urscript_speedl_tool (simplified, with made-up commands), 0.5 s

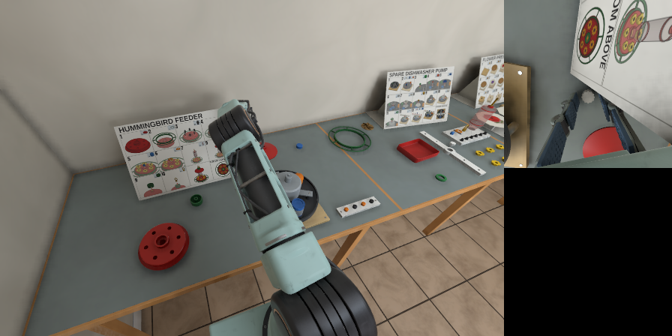R -43 696 718, 0 100 0, -71 0 71, 39. Base. Camera 727, 0 71 70, 100 0 0

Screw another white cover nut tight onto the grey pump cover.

speedl(in_tool([0.000, 0.002, 0.004, 0.01, 0.00, 0.00]), a=5)
rq_move(255)
set_base([0.000, 0.000, 0.000])
